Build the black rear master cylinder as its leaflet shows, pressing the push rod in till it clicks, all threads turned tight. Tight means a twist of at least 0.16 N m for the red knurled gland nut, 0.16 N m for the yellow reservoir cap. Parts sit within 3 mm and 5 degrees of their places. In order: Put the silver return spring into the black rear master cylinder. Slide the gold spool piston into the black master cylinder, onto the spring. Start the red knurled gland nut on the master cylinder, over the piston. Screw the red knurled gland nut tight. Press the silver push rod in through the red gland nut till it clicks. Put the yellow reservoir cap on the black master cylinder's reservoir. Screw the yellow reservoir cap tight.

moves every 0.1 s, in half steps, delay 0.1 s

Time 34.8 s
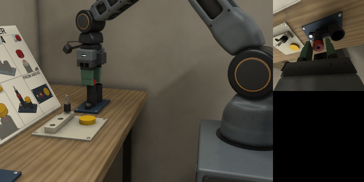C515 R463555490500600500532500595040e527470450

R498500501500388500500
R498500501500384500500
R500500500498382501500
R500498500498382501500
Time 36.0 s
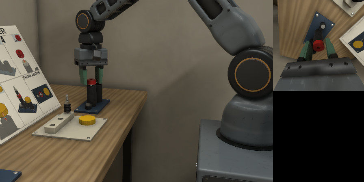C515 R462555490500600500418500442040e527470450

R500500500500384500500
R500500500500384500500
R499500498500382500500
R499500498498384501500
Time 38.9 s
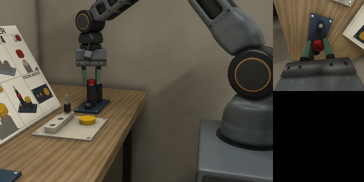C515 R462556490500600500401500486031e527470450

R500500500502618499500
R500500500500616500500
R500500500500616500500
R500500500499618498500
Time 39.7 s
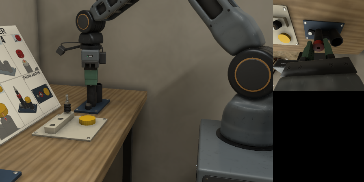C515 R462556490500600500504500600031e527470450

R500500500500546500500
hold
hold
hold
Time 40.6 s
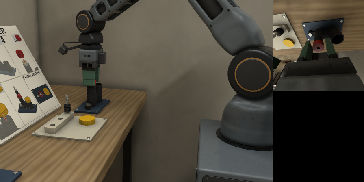C515 R462556490500600500501500600041e527470450

R500500500500388500500
R498500501500388500500
R498500501498388501500
R501500502498386501500
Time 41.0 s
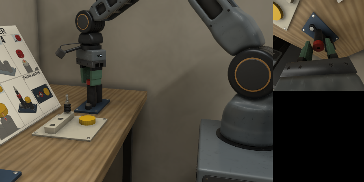C515 R462556490500600500426500567041e527470450

R501498502500386500500
R500498500500388500500
R499500498500388500500
R500500500500388500500
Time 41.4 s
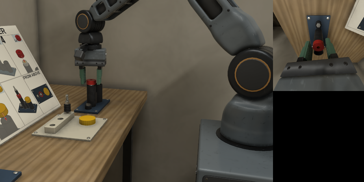C515 R462556490500600500401500490041e527470450

R500500500500386500500
R500500500498386501500
R500500500498388501500
R500500500500388500500
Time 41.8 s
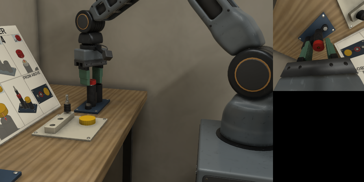C515 R462556490500600500442500419041e527470450

R499500498500388500500
R499500498500388500500
R500500500500386500500
R500500500500386500500
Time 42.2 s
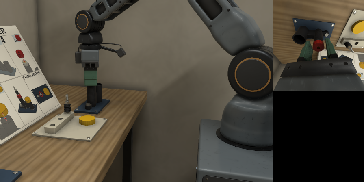C515 R462556490501600500522500402041e527470450

R500500500498388501500
R500500500498388501500
R500500500500412500500
R500500500500456500500
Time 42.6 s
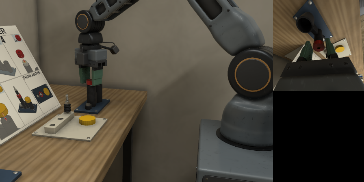C515 R462556490501600500586499449041e526470450

hold
hold
hold
R500500500500500500460
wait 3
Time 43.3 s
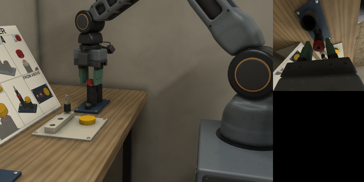C515 R462556490501600500591499459041e526470450

hold
hold
hold
hold
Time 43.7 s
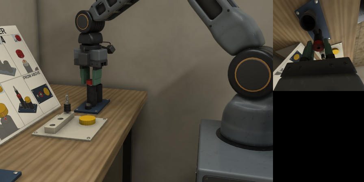C515 R462556490501600500591499459031e526470450

R500500500500526500500
R500500500500568500500
R500500500502596499500
R498500501502606499500
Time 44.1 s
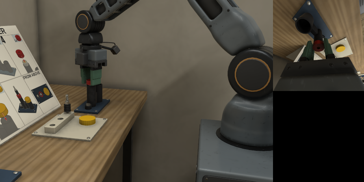C515 R462556490501600500573499432031e527470450

R498500501502608499500
R498500501500608500500
R498500501500608500500
R498500501502608499500
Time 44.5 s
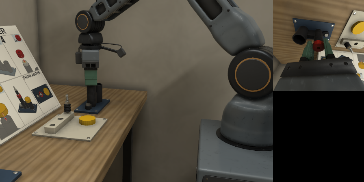C515 R462556490501600500502500400031e526470450

R498500501502608499500
R498500501502608499500
R499500503502608499500
R499500503502608499500
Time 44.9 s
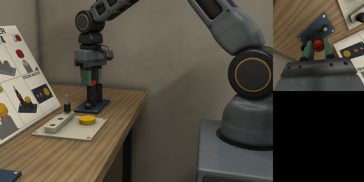C515 R462556490501600500429500429031e526470450

R499500503502608499500
R501500502502608499500
R501500502502610499500
R501500502501610497500
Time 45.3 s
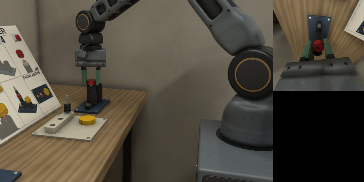C515 R462556490500600500400500502031e527470450

R501500502501608497500
R501500502501608497500
R500500500501608497500
R500500500502608499500
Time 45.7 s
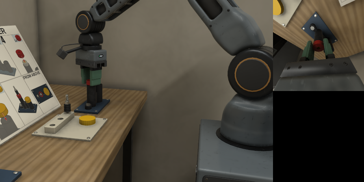C515 R462556490500600500433500574031e527470450

R500500500500598500500
R500500500500580500500
R500500500500560500500
R500500500500542500500
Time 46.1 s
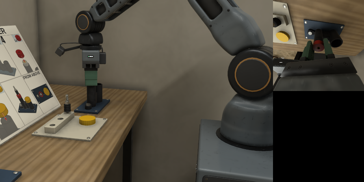C515 R462556490500600500487500599031e527470450

R500498500500524500500
R500498500500510500500
hold
hold
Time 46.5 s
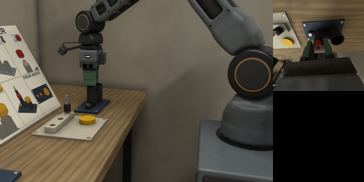C515 R462556490500600500507500600031e527470450

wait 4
R500498500500530500500
R500498500500556500510
R500498500500544500500
hold
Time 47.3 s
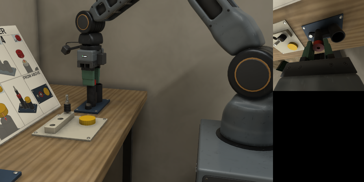C515 R462556490500600500530500595031e527470450

hold
hold
hold
R500500500500494500500
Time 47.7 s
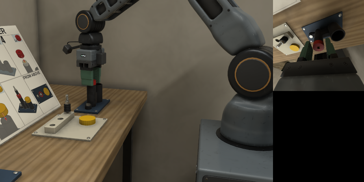C515 R462556490500600500534500594040e527470450

R500500500500460500500
R501500502500432500460
R501500502500448500500
hold
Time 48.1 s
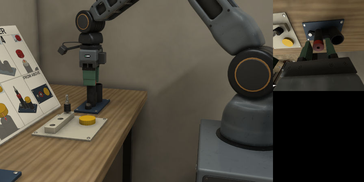C515 R462556490500600500503500600040e527470450

hold
hold
R500500500500500500500
R500500500500502500500
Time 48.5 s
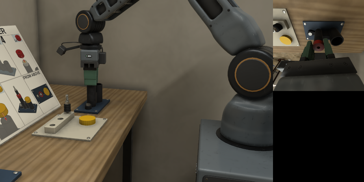C515 R462556490500600500499500600031e527470450

R500500500500510500500
R500500500500516500500
R500500500500514500500
hold
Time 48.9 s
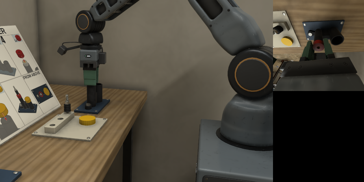C515 R462556490500600500505500600031e527470450

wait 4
R500502500
hold
hold
R501502502500502500510
hold
hold
hold
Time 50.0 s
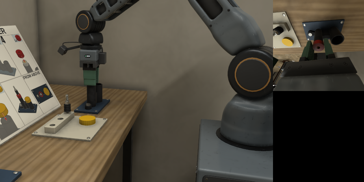C515 R462556490500600500507500600037e527470450

hold
hold
R496488493501498502500
R491468484500496507500
R480458461499492519500
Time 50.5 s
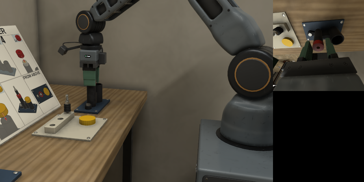C515 R462555490500600500507500600041e527469450

R462466432500484535500
R451478408499478547500
R448492407498476552500
R454504418496478549500
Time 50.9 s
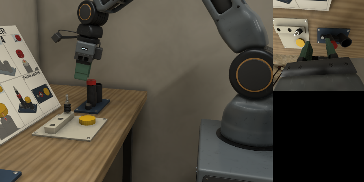C515 R455548477477597499496500600041e533463443

R463512429495482540500
R473522449496488528500
R484528468496492521500
R493524483498496513500
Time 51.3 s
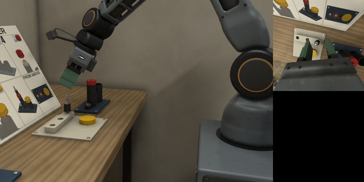C515 R447551461450586491482500598041e536460438

R497512495
R499504498
hold
hold
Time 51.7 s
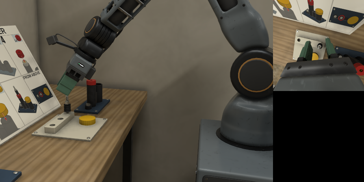C515 R446554459446583489481500598041e534461438

R499530498
R499560498
R499562498500498500500
R502546499
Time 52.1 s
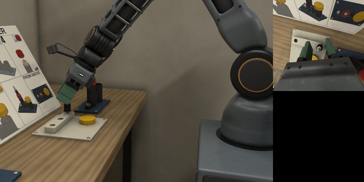C515 R446562459446583489480500598041e531463440

R503524501
hold
R500500500
R500500500500500500460
hold
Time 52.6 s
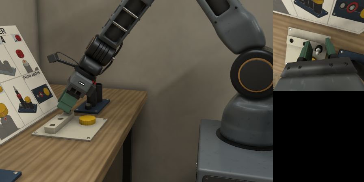C515 R446567459446583489480500598041e528466441

hold
hold
hold
hold
hold
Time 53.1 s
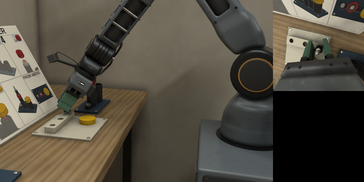C515 R446567459446583489480500598023e528466441

hold
hold
hold
R500464500
R503430505500502500500
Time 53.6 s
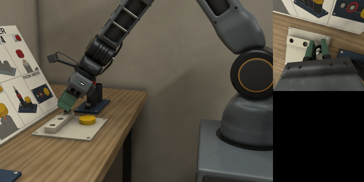C515 R446567459446583489480500598018e528466441

R515416538501510502500
R528422572500518500500
R538432593500522500500
R541442599500524500500
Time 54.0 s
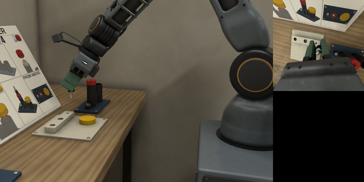C515 R449551467445583493487500599018e537460440

R538458589500522500500
R532472579500518500500
R523492556500514500500
R516508535500508500500
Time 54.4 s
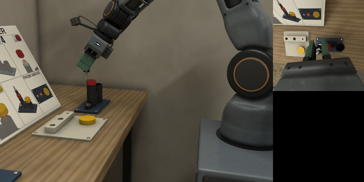C515 R457541486444583501502500600018e544458442

R507510517502504499500
hold
hold
hold
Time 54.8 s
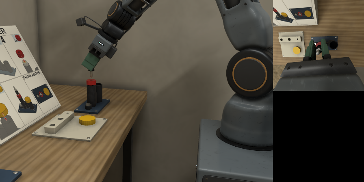C515 R459542491445583504506500600018e544458444

hold
R499502498
R499506498498500501500
R499510498
R499510498
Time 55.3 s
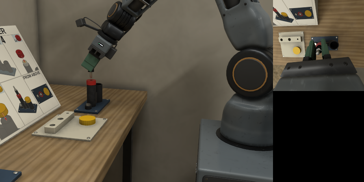C515 R459543490444583503506500600018e544458444

R499510498
R500510500
R500508500
R500508500
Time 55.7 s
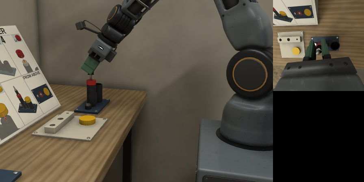C515 R459545490444583503506500600018e543459444

R500508500
hold
hold
hold
R500504500
